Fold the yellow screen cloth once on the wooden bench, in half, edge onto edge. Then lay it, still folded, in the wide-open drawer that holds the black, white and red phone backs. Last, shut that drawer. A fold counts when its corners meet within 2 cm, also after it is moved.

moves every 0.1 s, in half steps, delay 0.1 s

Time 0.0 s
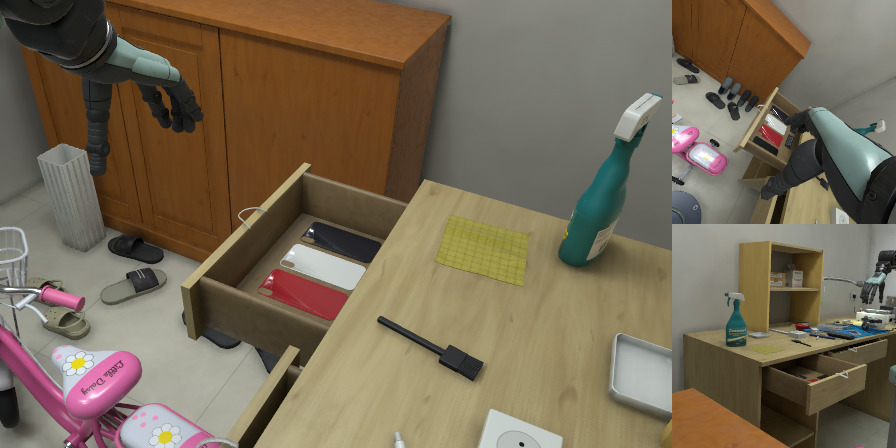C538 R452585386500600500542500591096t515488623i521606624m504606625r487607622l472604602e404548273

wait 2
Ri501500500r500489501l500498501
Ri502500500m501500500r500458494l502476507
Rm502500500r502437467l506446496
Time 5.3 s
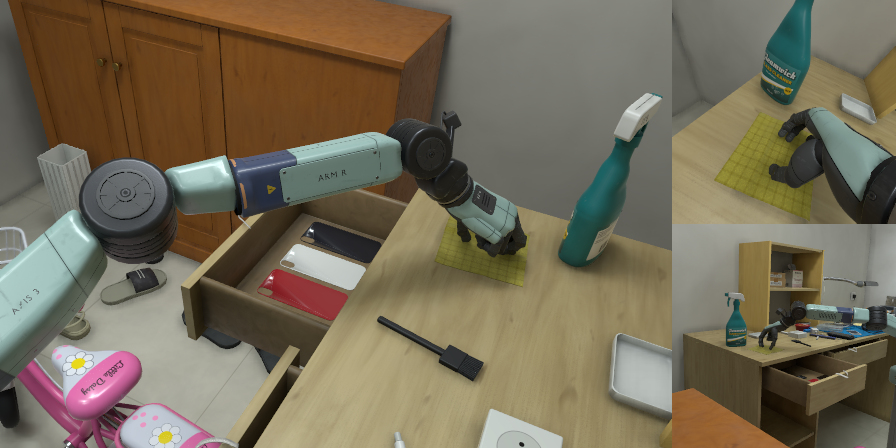C538 R574646425516594529594494466045t515517624i524577625m506576625r490540566l478539559e450606380

hold
hold
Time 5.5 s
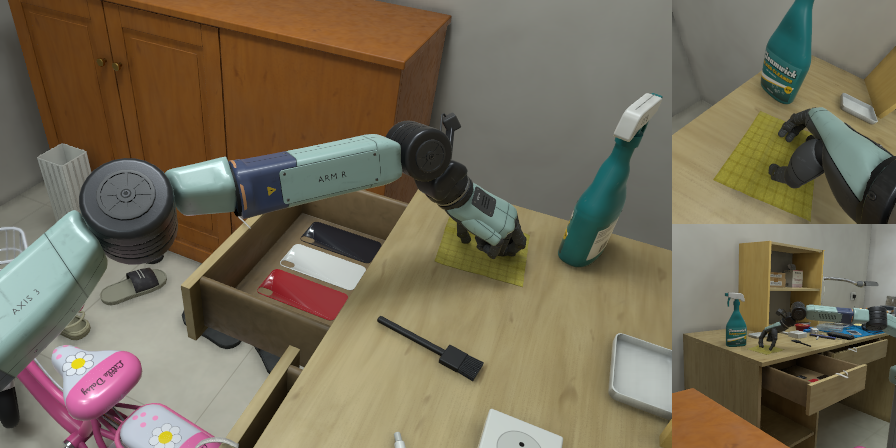C538 R574646424516594529594495466045t516517624i524577625m506576625r490540566l478539559e450606380

R500508500500500502500t499500501
Rm500501501
hold
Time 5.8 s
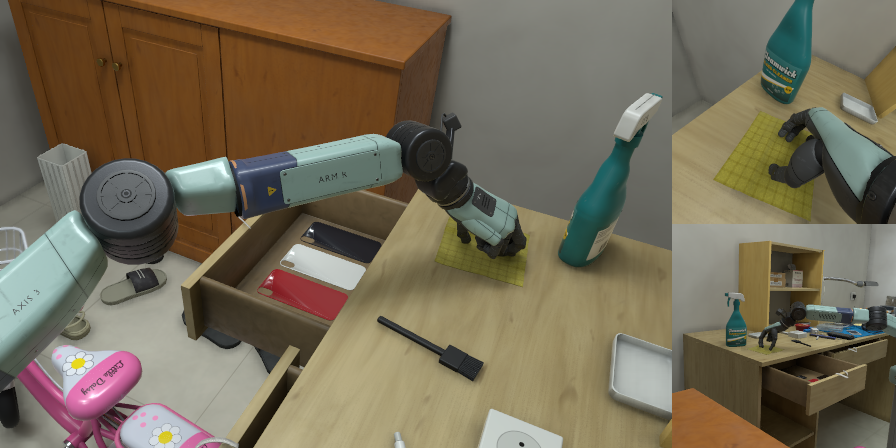C538 R574646424515594529594495466045t516517625i524577625m506576625r490540566l478539559e450606380

R498508500
R490508501
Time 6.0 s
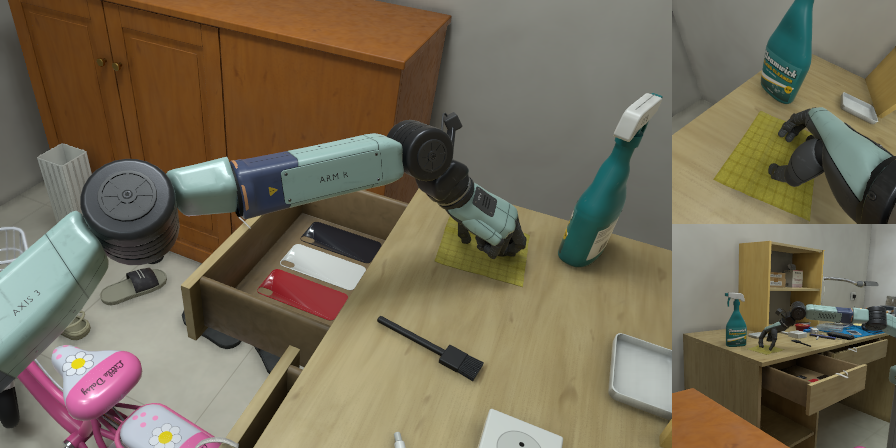C538 R573646424515594529594495466044t516517625i524577625m506576625r490540566l478539559e450606380

R480508499500502500500
R464508496500504500500t498499500m500501500
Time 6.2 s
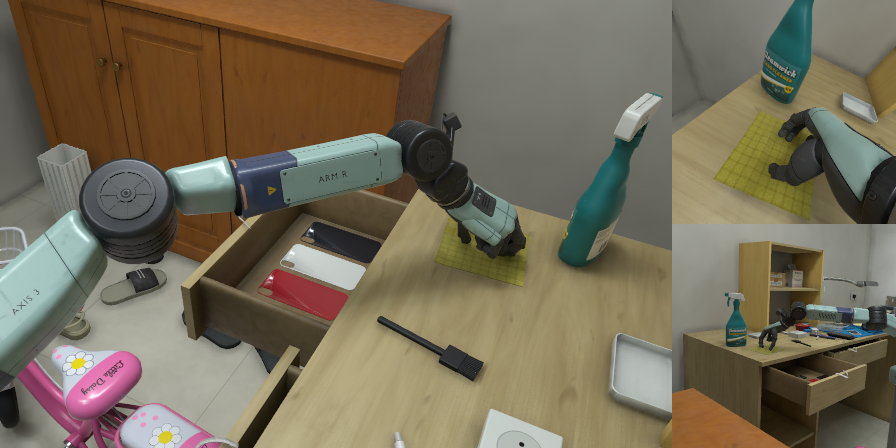C538 R573646424516594529594495466044t516518625i524577625m507578626r490540566l478539559e449605381

R450508495m500499500
R439508494500506502500
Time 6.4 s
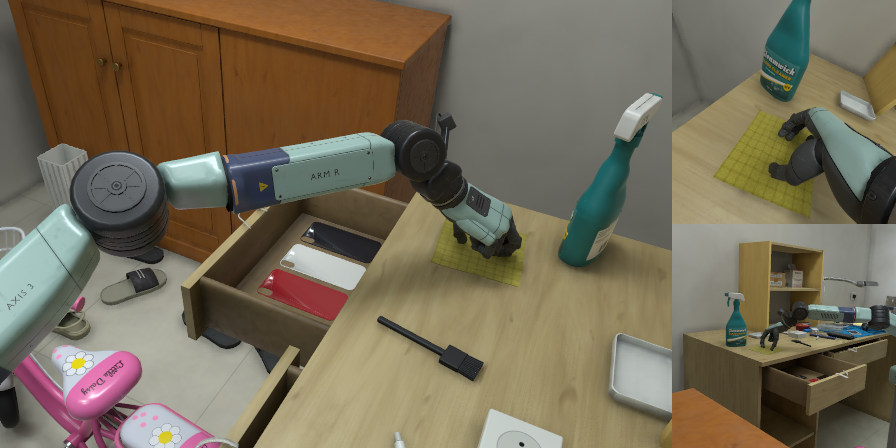C538 R569646424516594529593495464043t516519625i524577625m507579625r490540566l478539559e444603383

R433508495t497496500m500498500
R431508495500506502500
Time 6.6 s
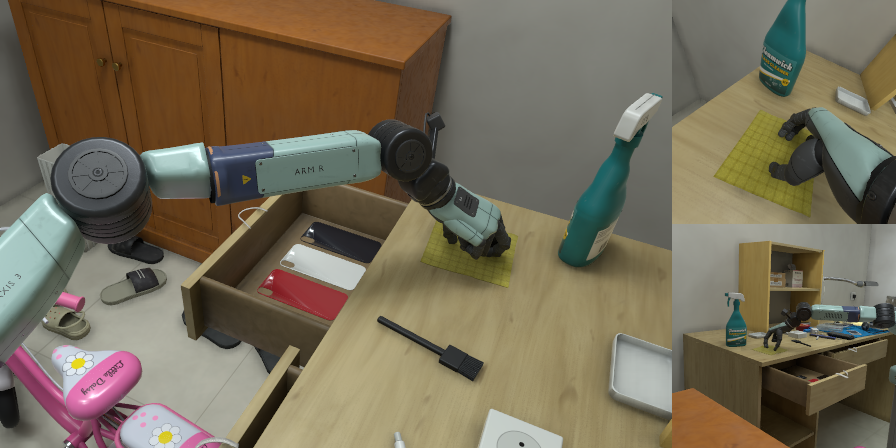C538 R566646424516594529593495464043t516519625i524577625m507579625r490540566l478539559e441601384

R429508495500506500500m499497500
R431508493498506500500t497496500
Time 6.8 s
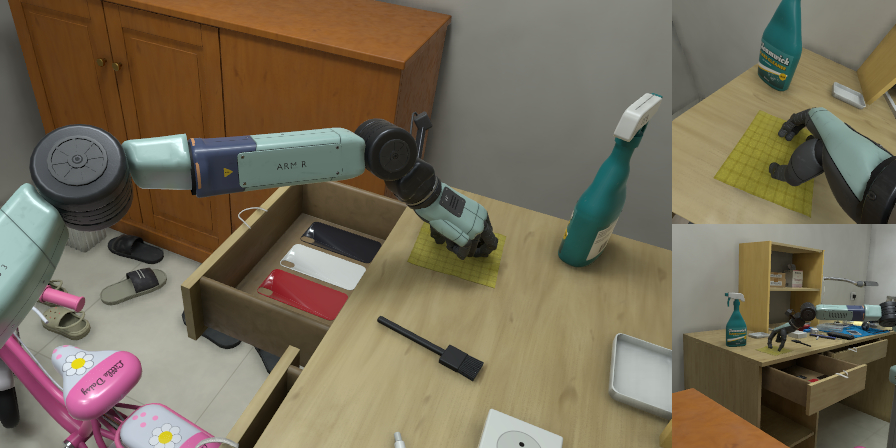C538 R559646423517594529592495462044t515518625i524577625m507578625r490540566l478539559e432598387

R431508493498506502500t497495500m499497500
R433510493498506502500
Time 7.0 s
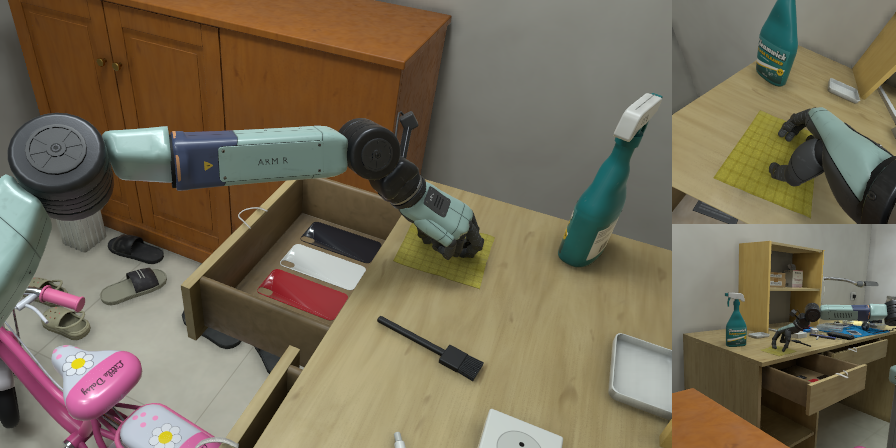C538 R555646423518594529592495461043t515518624i524577625m507577625r490540566l478539559e429597388

R435510494
R446510496500504502500m499498500
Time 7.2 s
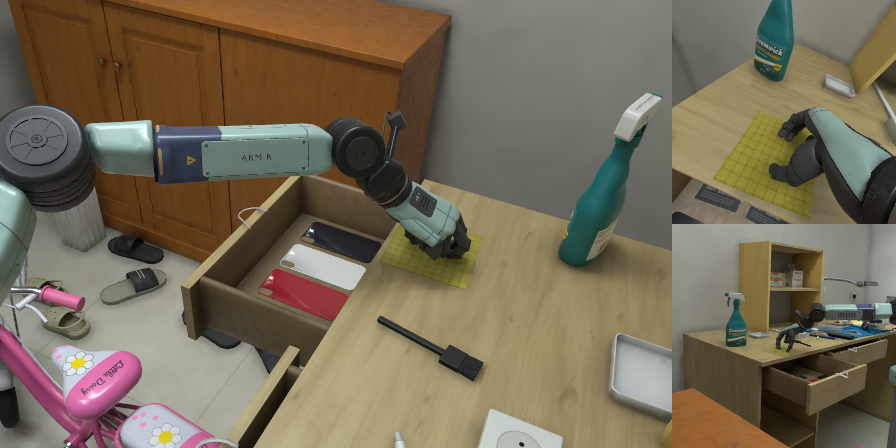C538 R550646422518594529591495459044t515517624i524577625m507577625r490540566l478539559e424595389

R458508497
R474508498t497496500
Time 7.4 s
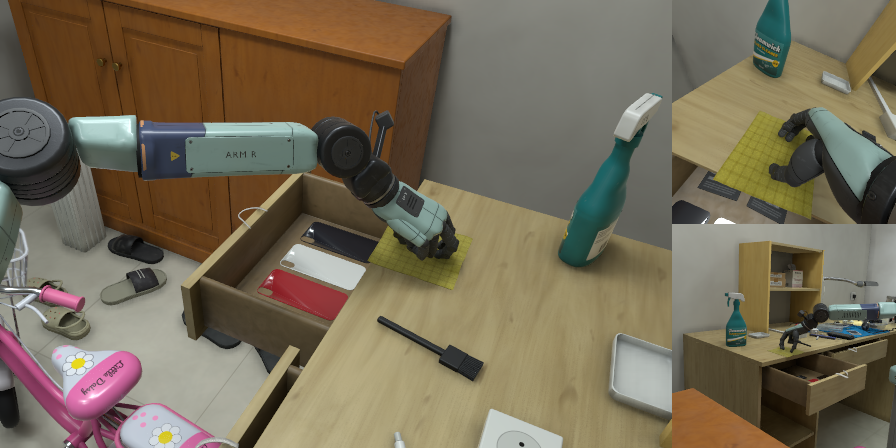C538 R546646421518594529591495458045t515517624i524577625m506577625r490540566l478539559e418592390

hold
hold
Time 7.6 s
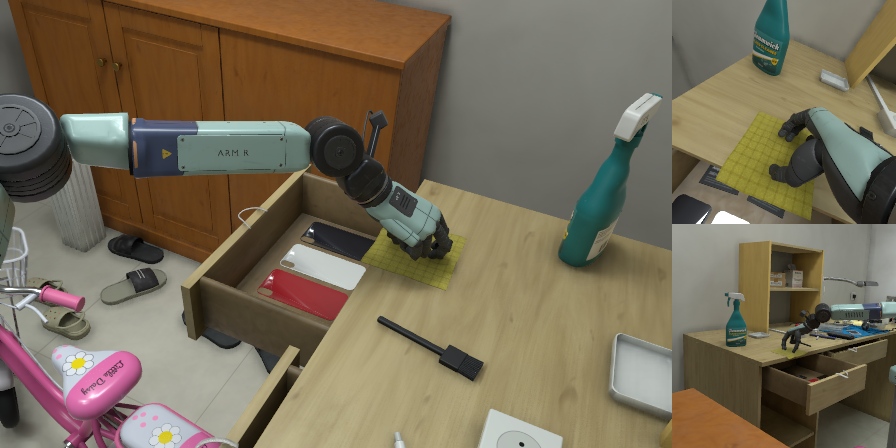C538 R544646421518594529591495458045t515516624i524577625m506577625r490540566l478539559e417592390

hold
R500498500500500500500
R494492502t498497500
R488486505498502498500m499499500
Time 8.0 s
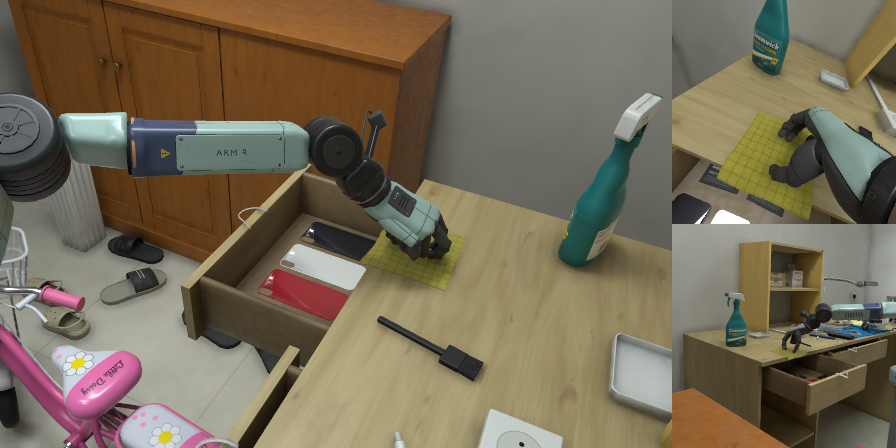C538 R544646421518594528591495458045t514516624i524577625m506577625r490540566l478539559e416592390

R475482512489502489500t500499500m500501500
R463484517482502477500t502502500i500501500m501502500
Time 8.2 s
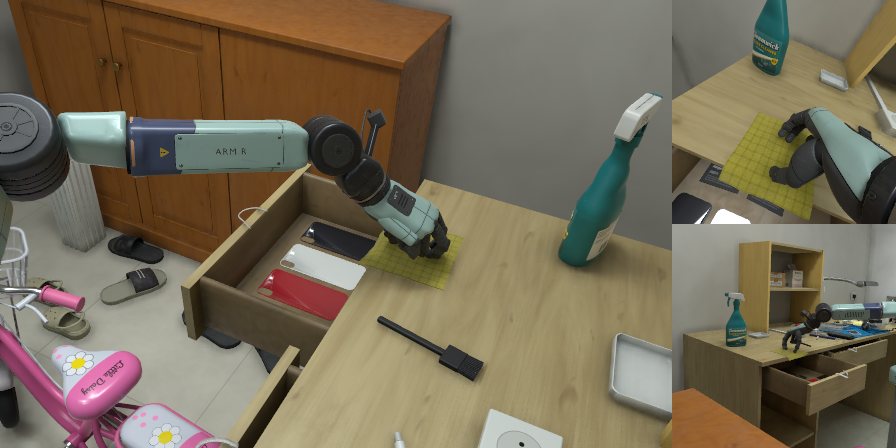C538 R543645422518594528591495458047t513514624i524577625m506575625r490540566l478539559e416592390

R453488523474502468500
R449492523471504464500
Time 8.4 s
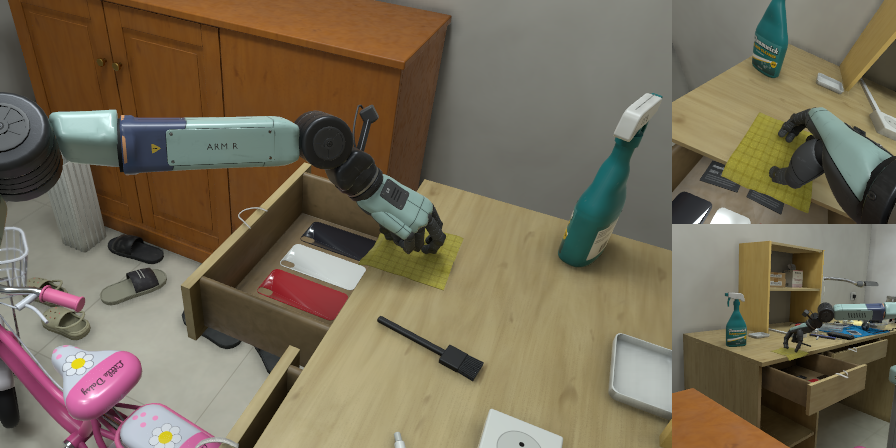C538 R541644423523594524590489458047t513514624i524577625m506576625r490540566l478539559e412593392

R448492526471504462500m500501500
R448494526471504460500
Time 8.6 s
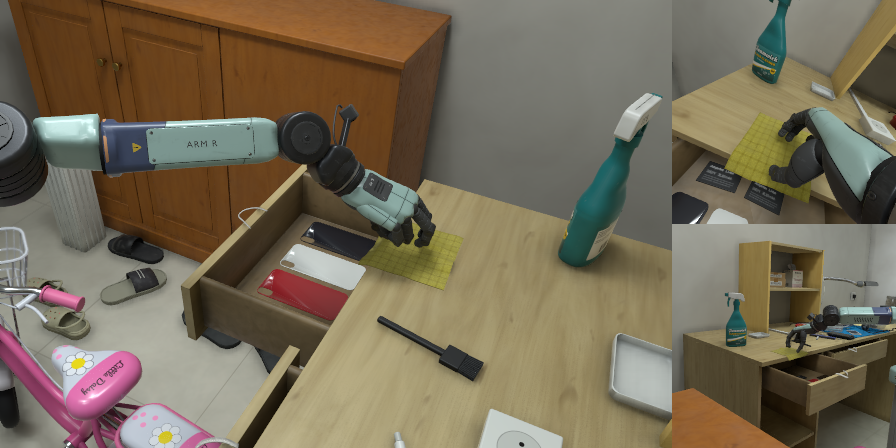C538 R538643424532593517588477458047t515515624i524577625m506577625r490540566l478539559e404599396

R454502525471502460500
R461514521473502458500
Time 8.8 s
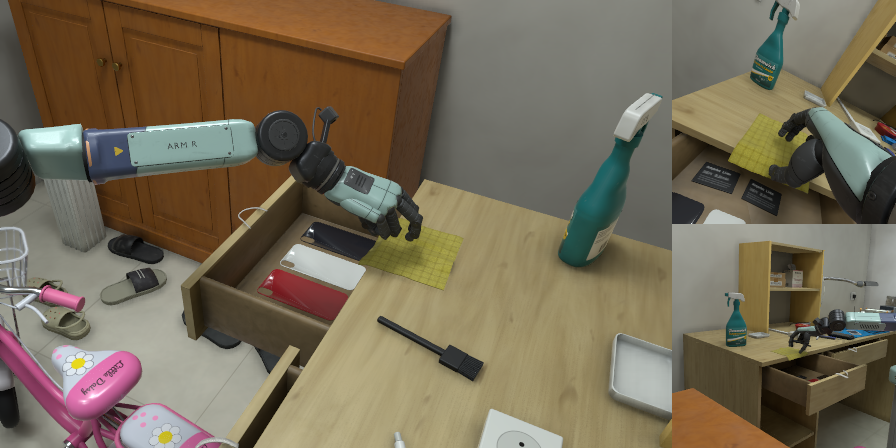C538 R534642426542590509584465460047t515516624i524577625m506578625r490540566l478539559e397606399

R471530516475502458500
R481542509477502457500
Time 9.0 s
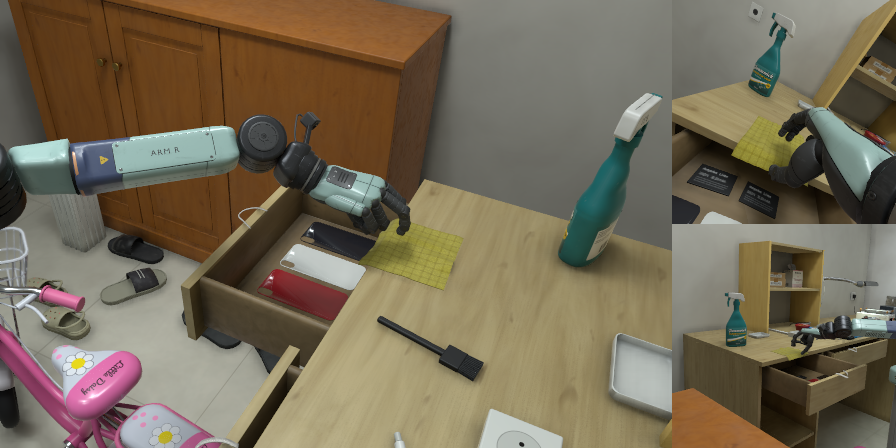C538 R531643427552585502580453462047t515516624i524577625m506578625r490540566l478539559e391615401

R494544504481500461500
R506538498486500469500
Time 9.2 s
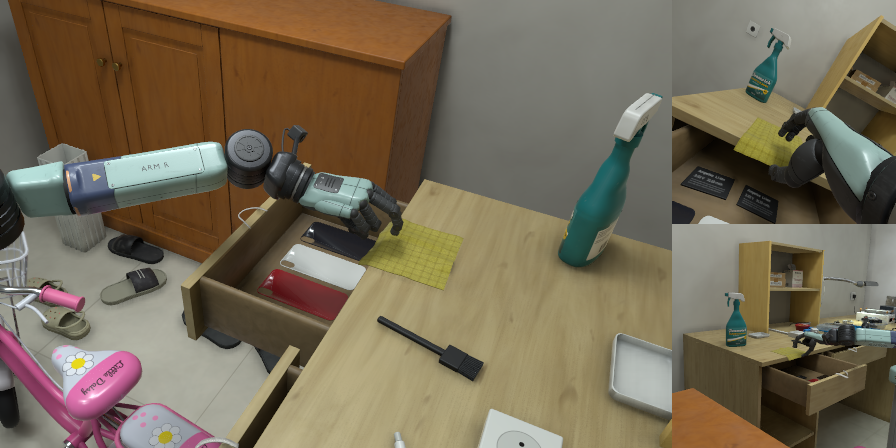C538 R529645428562579496573441466047t515516624i524577625m506578625r490540566l478539559e387627403

R519524491491500479500
R525512488t500501500m500499500
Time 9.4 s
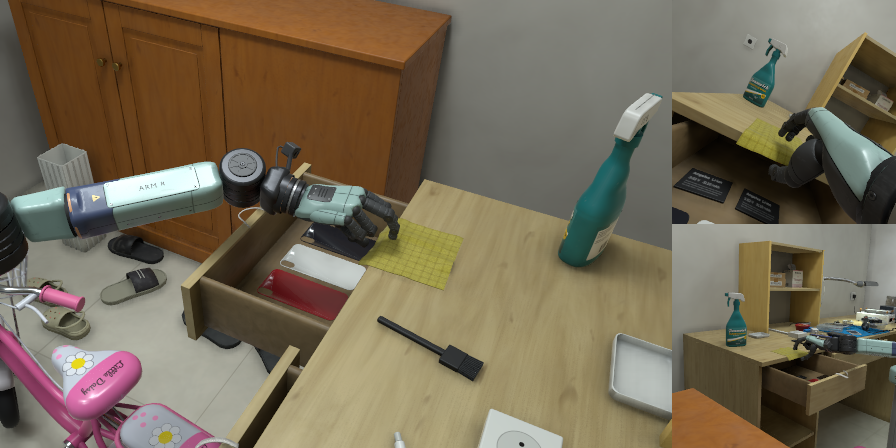C538 R530649428570571492566431469047t515516624i524577625m506578625r490540566l478539559e386641403

R523502488498500494500t501506500i500498500m500497500r500500499l501500499
R514496493t500505500i500495500m500495500r499500500l501500500
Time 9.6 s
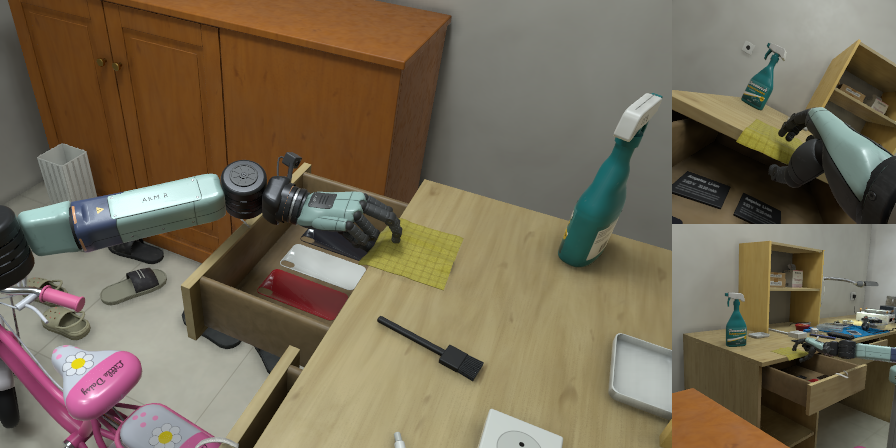C538 R532650427573568491563429470046t515516624i524577625m506577625r490540566l478539559e387643403

R506492498500500500500i500498500m500498500r500500499
R500490500t500504500i500496500m500496500r500500501
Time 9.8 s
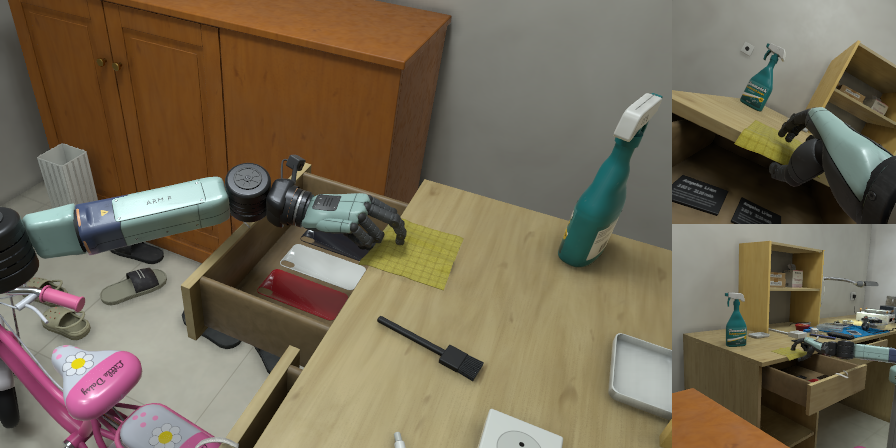C538 R533649426573568491563428470039t515520624i524574625m506574625r490540566l479539559e388643403

R496490502t500502500i500499500m500498500
R494492502500500502500t500505499i500497500m500497499r500500498l500500498
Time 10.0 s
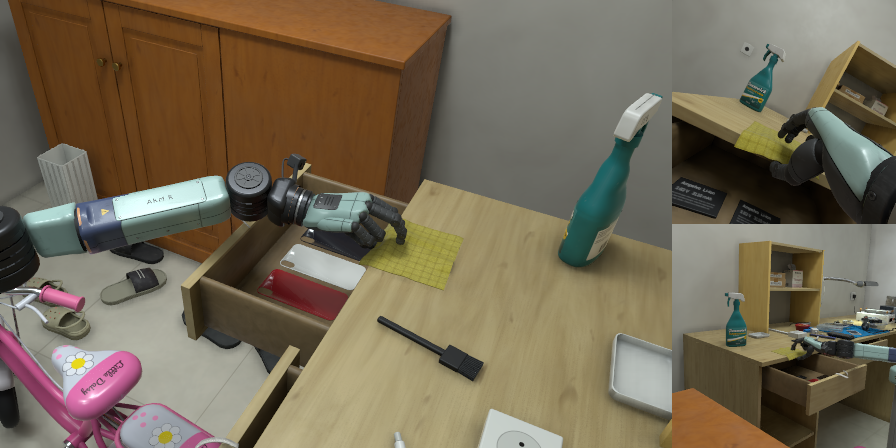C538 R533648426573568491563428470036t515522624i524573625m506573625r490540566l479539559e388642403

R494492502t500504500i500495500m500495500r499500500l500500501
R494494502t500504500m500495500r500500501l500500501
